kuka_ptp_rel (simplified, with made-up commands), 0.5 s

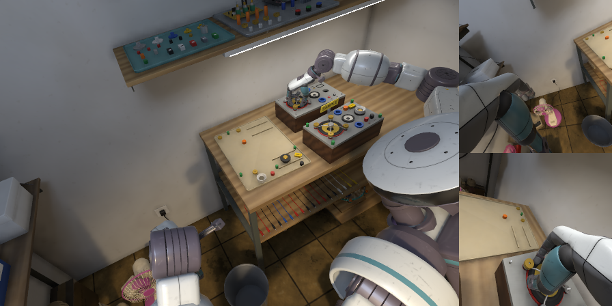R joints 133 72 -88 93 96 -61 -6, 798 -458 138, 0 1 -100, 90 44 0, 15, tips 22 33 153, 23 83 155, 8 54 93. L joints 39 82 40 129 88 -99 34, 513 456 293, 0 0 -100, -100 0 0, 119, tips 21 14 152, 30 -130 154, 6 -130 154. Torso joints 269. Base. Camera 130 503 944, 59 -42 -69, -69 -71 -16

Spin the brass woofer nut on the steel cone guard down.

R: PTP_REL {A1 1.25, A2 1.55, A3 -1.30, A4 5.75, A5 -1.86, A6 0.52, A7 4.80}
R: GRIP(15.4)
L: PTP_REL {A1 -0.01, A2 0.24, A3 -0.12, A4 0.06, A5 0.06, A6 0.17, A7 0.18}
SET_base({forward 0.2, left -0.1, turn_left -0.06})
